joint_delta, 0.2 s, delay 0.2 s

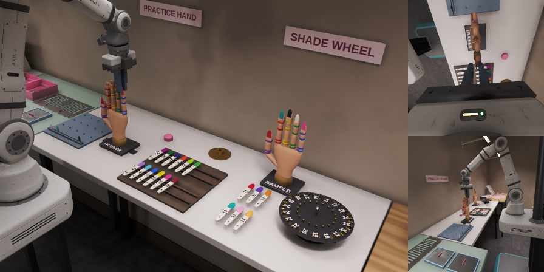R joints -4 11 113 0 56 94, 499 31 1049, 0 0 -100, 100 0 0, 12. Torso joints 490. Base. Camera -358 -896 1558, 72 49 -49, 58 -82 4

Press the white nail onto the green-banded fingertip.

R495484483500532504502 B500500500
